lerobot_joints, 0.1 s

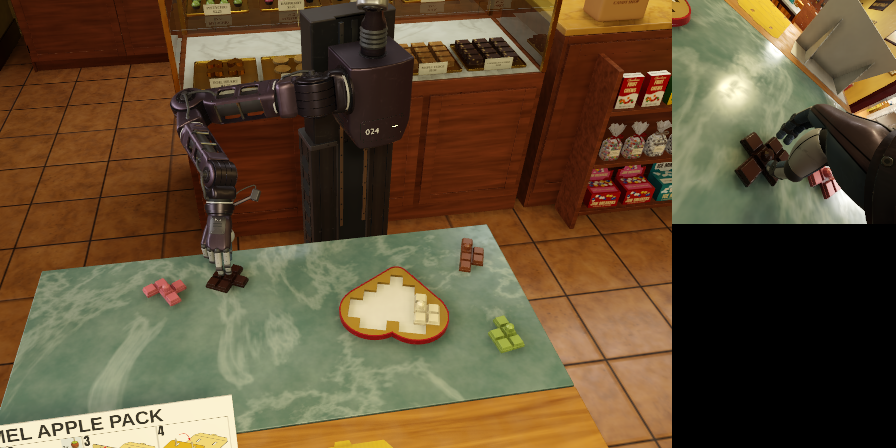R joints 105 122 -115 126 54 -54 40, 291 -467 52, 0 0 -100, 91 -42 0, 31, tips 13 17 104, 20 61 105, 6 62 105, -9 34 55, -18 33 50. Torso joints 647. Camera 1318 -620 1007, -71 29 -64, 38 93 0
{"j1.pos": 104.9, "j2.pos": 121.9, "j3.pos": -114.7, "j4.pos": 126.2, "j5.pos": 53.9, "j6.pos": -54.3, "j7.pos": 39.6, "grip.pos": 39, "thumb_x.pos": 12.7, "thumb_y.pos": 17.5, "thumb_z.pos": 104.4, "index_x.pos": 20.1, "index_y.pos": 61.1, "index_z.pos": 105.3, "middle_x.pos": 5.7, "middle_y.pos": 61.6, "middle_z.pos": 105.0, "ring_x.pos": -8.6, "ring_y.pos": 33.7, "ring_z.pos": 55.4, "little_x.pos": -18.2, "little_y.pos": 32.8, "little_z.pos": 50.2, "t1.pos": 646.8}

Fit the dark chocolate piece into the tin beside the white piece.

{"j1.pos": 104.9, "j2.pos": 121.7, "j3.pos": -114.8, "j4.pos": 126.2, "j5.pos": 53.8, "j6.pos": -54.3, "j7.pos": 39.6, "grip.pos": 39, "thumb_x.pos": 12.7, "thumb_y.pos": 16.8, "thumb_z.pos": 104.7, "index_x.pos": 19.8, "index_y.pos": 61.8, "index_z.pos": 105.2, "middle_x.pos": 5.7, "middle_y.pos": 61.7, "middle_z.pos": 104.9, "ring_x.pos": -8.7, "ring_y.pos": 33.7, "ring_z.pos": 55.3, "little_x.pos": -18.2, "little_y.pos": 32.8, "little_z.pos": 50.5, "t1.pos": 646.8}
